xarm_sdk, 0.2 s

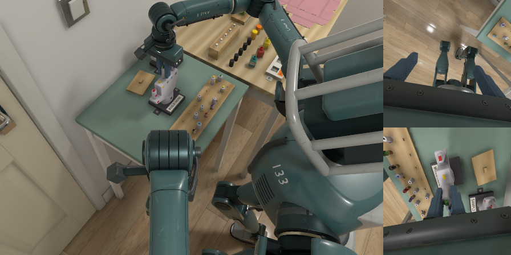R 471 -297 166, 0 0 -100, 95 -31 0, 15. L 316 156 310, 0 0 -100, 0 -100 0, 110. Base. Camera 259 336 877, 9 -53 -84, -97 -25 5
right.set_servo_cartesian([471.1, -296.8, 165.6, 179.8, 0.0, 71.8])
right.set_gripper_position(115)
left.set_servo_cartesian([316.4, 155.7, 310.3, 179.9, 0.0, 0.1])
left.set_gripper_position(850)
base.move(0.0, 0.0, 0.0)

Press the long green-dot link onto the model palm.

right.set_servo_cartesian([471.1, -296.8, 159.6, 179.8, 0.0, 71.8])
right.set_gripper_position(0)
base.move(-0.1, 0.0, 0.0)
